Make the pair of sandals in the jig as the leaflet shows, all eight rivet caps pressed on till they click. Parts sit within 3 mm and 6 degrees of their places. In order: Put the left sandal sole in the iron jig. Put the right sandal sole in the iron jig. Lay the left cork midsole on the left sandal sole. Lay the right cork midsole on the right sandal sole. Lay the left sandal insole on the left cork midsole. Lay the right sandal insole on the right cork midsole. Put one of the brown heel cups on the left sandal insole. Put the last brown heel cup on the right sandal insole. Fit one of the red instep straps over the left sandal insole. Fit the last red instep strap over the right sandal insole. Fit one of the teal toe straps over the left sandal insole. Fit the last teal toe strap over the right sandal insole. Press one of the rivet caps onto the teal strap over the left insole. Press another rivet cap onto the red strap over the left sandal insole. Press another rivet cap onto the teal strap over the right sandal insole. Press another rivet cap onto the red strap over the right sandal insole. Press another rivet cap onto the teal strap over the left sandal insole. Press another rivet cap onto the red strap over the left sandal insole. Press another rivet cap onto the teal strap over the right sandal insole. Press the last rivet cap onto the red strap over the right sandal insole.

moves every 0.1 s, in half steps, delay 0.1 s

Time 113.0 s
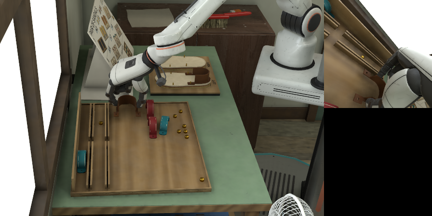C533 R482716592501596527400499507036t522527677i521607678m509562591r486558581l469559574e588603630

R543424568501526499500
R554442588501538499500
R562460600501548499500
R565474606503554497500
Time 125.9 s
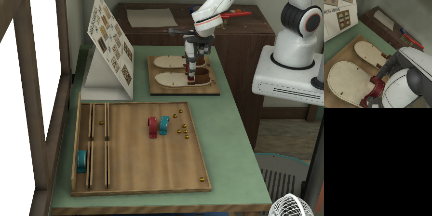C533 R538714649500600501492499600031t522531676i521604678m509564592r486559582l469559574e614582654

R501504501
R501504501
R501506501
R501506501
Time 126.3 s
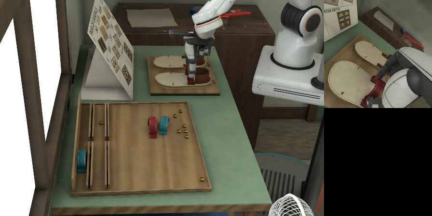C533 R538716649500600501492499600031t522531676i521604678m509564592r486559582l469559574e613583653

R501506501
R501506501
R501506501
hold
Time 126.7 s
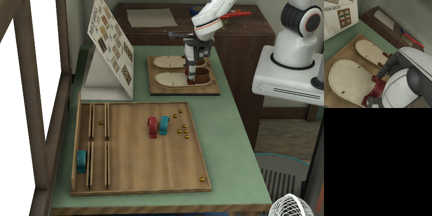C533 R538717649500600501492499600031t522531676i521604678m509564592r486559582l469559574e612583652

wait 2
Rt500503500i500497500
Rt501500500i500499500
Rt500499500i500501500
Rt500498500i500502500
